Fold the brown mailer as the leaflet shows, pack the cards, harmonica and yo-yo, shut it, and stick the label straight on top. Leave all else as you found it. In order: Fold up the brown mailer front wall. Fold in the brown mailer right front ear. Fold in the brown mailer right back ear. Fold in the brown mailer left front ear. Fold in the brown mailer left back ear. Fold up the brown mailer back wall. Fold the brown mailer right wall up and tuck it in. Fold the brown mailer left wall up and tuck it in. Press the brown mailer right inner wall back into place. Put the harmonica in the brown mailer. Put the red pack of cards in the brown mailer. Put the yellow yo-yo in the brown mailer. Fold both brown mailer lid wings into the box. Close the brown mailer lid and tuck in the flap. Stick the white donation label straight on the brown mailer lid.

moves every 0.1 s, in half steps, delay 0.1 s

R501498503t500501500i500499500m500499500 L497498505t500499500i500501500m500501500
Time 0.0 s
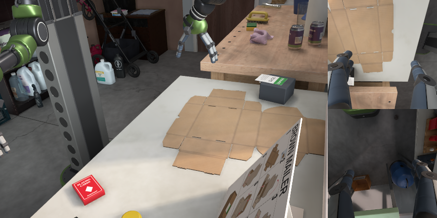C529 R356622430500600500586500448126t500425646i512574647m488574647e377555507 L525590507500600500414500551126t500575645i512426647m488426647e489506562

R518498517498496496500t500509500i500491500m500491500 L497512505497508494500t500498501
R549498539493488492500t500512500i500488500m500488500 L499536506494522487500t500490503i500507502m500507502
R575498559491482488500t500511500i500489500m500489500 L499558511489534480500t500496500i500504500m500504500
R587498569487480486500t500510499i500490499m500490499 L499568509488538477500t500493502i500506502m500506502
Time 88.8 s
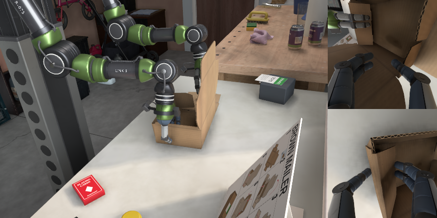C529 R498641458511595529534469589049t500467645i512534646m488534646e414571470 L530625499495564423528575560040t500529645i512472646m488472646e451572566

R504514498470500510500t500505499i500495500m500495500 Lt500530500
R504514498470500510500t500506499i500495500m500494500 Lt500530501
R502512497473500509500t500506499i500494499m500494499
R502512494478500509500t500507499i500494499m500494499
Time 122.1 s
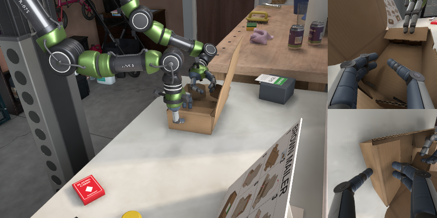C529 R510633477526583550536444574044t500469645i512530646m488531646e417570472 L535632521515528405404525492021t500520645i512481646m488481646e471565576

R489514504508498496500i500515500m500515500 L496510499
R490514503509498494500t500493500i500513499m500512499 Lm500500501
R490512503509496494500i500504500m500502500 L494508498
R492508501508498496500i500498500m500497500
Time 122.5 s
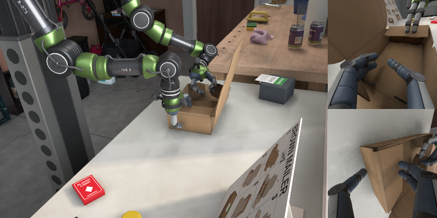C529 R509636478527579555534438571074t500456645i512547646m488547646e414571471 L536633521515529406403525492022t500520645i512481646m488480647e472565576

R494504501 L493506500
R496502499503500500500i500496500m500496500
Rm500496500 Lm500501499
Ri500496500m500495500
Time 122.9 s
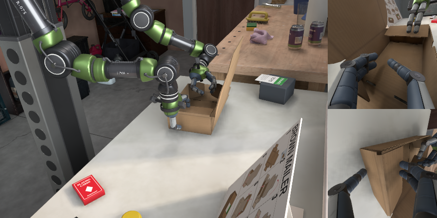C529 R508636478528577558533436569072t500456645i512545646m488546646e414571471 L536633521515530406403525492022t500520645i512481646m488480647e472565576

hold
Ri500496501m500494500
Ri500495501
hold
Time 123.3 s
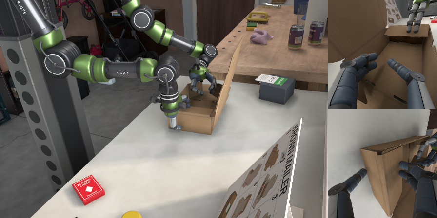C529 R508636478528576558532435569071t500456645i512544646m488544646e413571471 L536634521515529406403525492022t500520645i512481646m488481646e472565576

Rm500495500
Rm500495500
hold
hold
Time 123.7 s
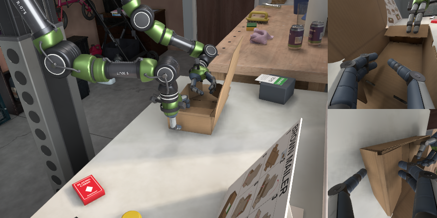C529 R508636478528576558533435569070t500456645i512543647m488543647e413571471 L536634521515529406403525492022t500520645i512481646m488481646e472565576

R504506505490496503500t500502500i500498499m500497500
R510512510482494507500t500507500i500495499m500495500
R512514511474494511500
R507514510473498512500i500496500
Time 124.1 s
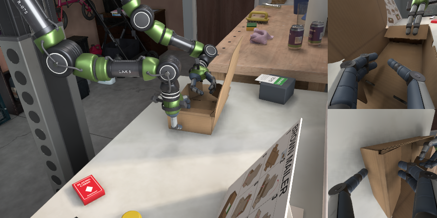C529 R509638479524582553533442575063t500461645i512540646m488541647e416570472 L536633521515529406403525492022t500520645i512481646m488481646e472565576

R502512507472498514500t500505500i500495500m500494500
R500510503473500512500t500506500i500495500
R500510503473500512500i500495500m500494500
R500512503473500509500t500505500
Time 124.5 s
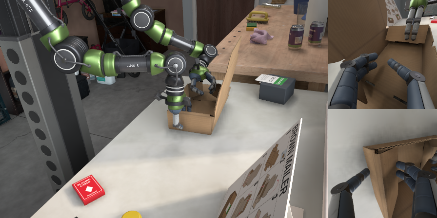C529 R509640479517590539536457583056t500464645i512537646m488538646e421568474 L536633521515529406403525492022t500520645i512481646m488481646e472565576

R499512502472500511500t500504499i500495500m500494500 Lt500499500
R497516500473500512500
R496518499473500512500
R496522499472500514500i500496500m500495500
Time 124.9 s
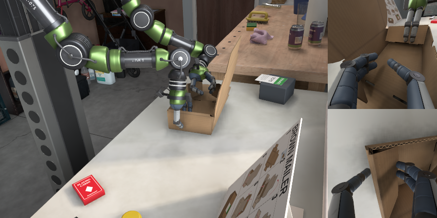C529 R510640480512596526538471588055t500466645i512538646m488538646e425566477 L535633521515529405403525492021t500520645i512481646m488481646e473564576

R495524496472500514500
R494526495471502515500
R492526494472502514500 Lt500501500
R490530493475502513500
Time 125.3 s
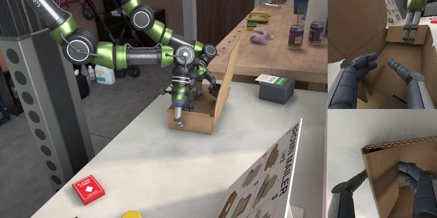C529 R510640480507599515539484591056t500467645i512540645m488540645e429564479 L535633521515529405403525492021t500519645i512481646m488481646e473564576

R488534489479502512500
R488538486483502510500
R486540485486502509500
R485542484486502509500
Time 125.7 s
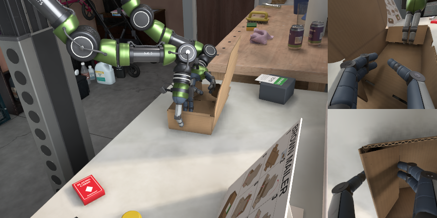C529 R510640479505600507539492592056t500467645i512541644m488541644e432562481 L535633522515529405404525492022t500520645i512481646m488481646e473564576

R486542482
R484544481
R484544481494502505500
R483542480499504504500
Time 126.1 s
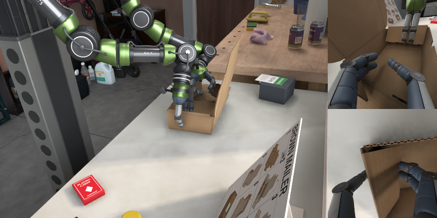C529 R510640479505600507538492592058t500468644i512543644m488543644e431563481 L535633522515528405404525492022t500520645i512481646m488481646e473564576

R483540480506504502500
R484538481509504502500
R484536481510502500500
R485532484511502498500
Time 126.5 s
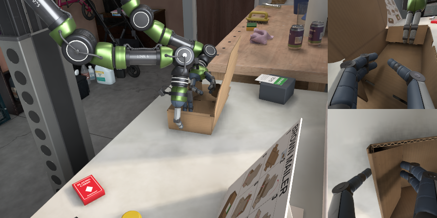C529 R509641478508598516538482591061t500468644i512547645m488547645e428565479 L535633522515529405404525492022t500520645i512481646m488481646e473565576

R485530484511502498500
R486526485511502498500i500485501
R488524486511502498500
R487522488508502499500
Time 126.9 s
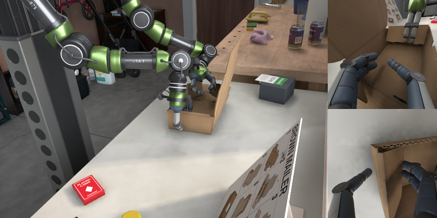C529 R509642477513595528537469588065t500468644i512550646m488550646e424567476 L536633521515529406403525492022t500520645i512481646m488481646e472565576

R487518488503502500500
R488516489499502502500
hold
hold
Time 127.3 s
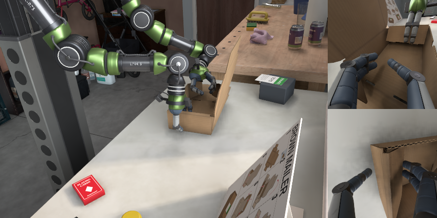C529 R509642477515594532536465586066t500468644i512551646m488551646e422568475 L536633521515529406403525492022t500520645i512481646m488481646e472565576

hold
Lt500499500
hold
hold
hold
hold
hold
Lt500501500
hold
Lt500501501
hold
hold
hold
hold
Lt500500499
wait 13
R491512496498502503500 L497498498t500502500i500498500m500498500
R491508498500502503500 L497494498496500495500t500511500i500489500m500489500
R494506501502502501500 L496486499496502492500t500522499i500482500m500482500
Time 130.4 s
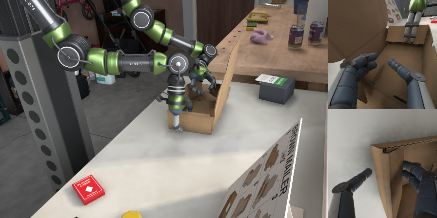C529 R509642477515594532537465586064t500468644i512550646m488550646e422568475 L536633521515529405404525492028t500523645i512478647m488478646e472565576

R495502504502500501500 L494478501494502488500t500522499
R497498508503500500500 L492466501494502485500t500517499m500490500
R497496510503500500500t500501500i500491500m500490500 L489456502493504482500t500502500m500496500
R499494512506500499500t500503500 L485450504492504481500t500495501
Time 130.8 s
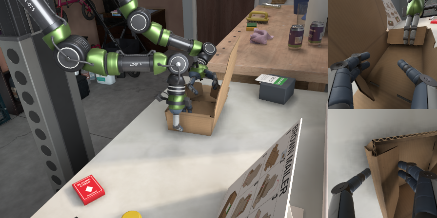C529 R509642478515593534537463585059t500465645i512540647m488541647e422568475 L535629521516525404406532492064t500545645i512464647m488463646e466568576

R498492509506500499500 L484450505493504482500
R491492496504500498500 L482466504496504489500
R483494480 L484484501501506498500
R475498466 L487500500504506505500
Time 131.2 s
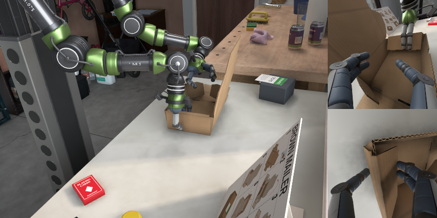C529 R509641478516592536537461584058t500464645i512539647m488539647e421568475 L533622522516521404408539494058t500539646i512463647m488463647e460570576

R475500461 L488504499504506508500
R473500459 L487506498504504508500
R472500461 L487506498504504508500
R472498461 L487506498506504509500
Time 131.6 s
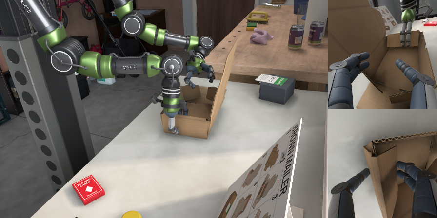C529 R504641471516592536536460584058t500464645i512539647m488539647e416570473 L531623522511524404406534498058t500539646i512463647m488463647e461570576

R472498461 L488506499506506509500
R473498459 L488506499506506509500
R473500459500502500500 L488506499504506508500
R472500461 L488508499506504509500
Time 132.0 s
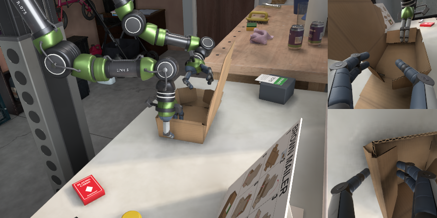C529 R500641465516592536536460584058t500464645i512539647m488539647e413571472 L529624522507527404405530501058t500539646i512463647m488463647e462569576

R472500461 L488508499504504508500
R472498461
R472500464 L494502498502502501500
R481498476
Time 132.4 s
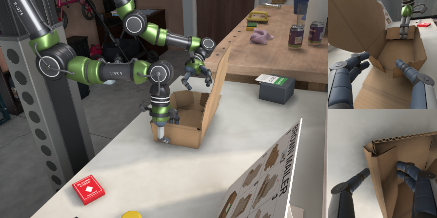C529 R495641458516592536537460584057t500464645i512539647m488539647e408572470 L528626522504530405403526504058t500539646i512463647m488463647e464569576

R490498487
hold
hold
hold
hold
